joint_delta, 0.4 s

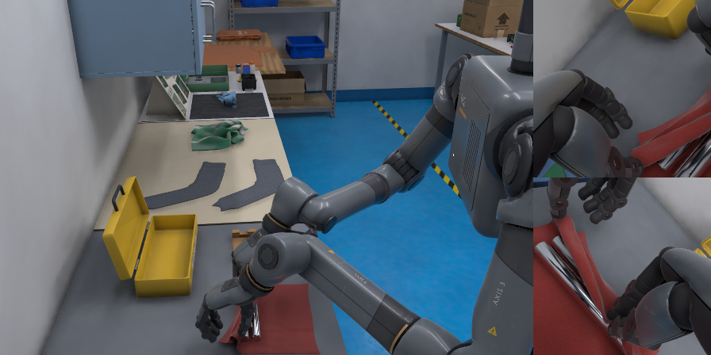R joints 19 25 -50 105 13 -66 32, 514 -8 796, -2 -1 -100, 88 47 -2, 0, tips 16 40 124, 24 52 125, 6 52 125, -13 47 121. L joints 8 24 -33 109 3 -71 38, 539 131 809, 0 -1 -100, -100 8 0, 32, tips 16 -23 124, 26 -71 125, 6 -71 125, -15 -71 121. Torso joints 666. Base. Camera 351 889 1495, 13 -89 -43, -99 -14 -1

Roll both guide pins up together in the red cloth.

Rt504529486i498482492m500491495r500500500 L479504488491494538491501t500501500i500500500m500500500r500500500
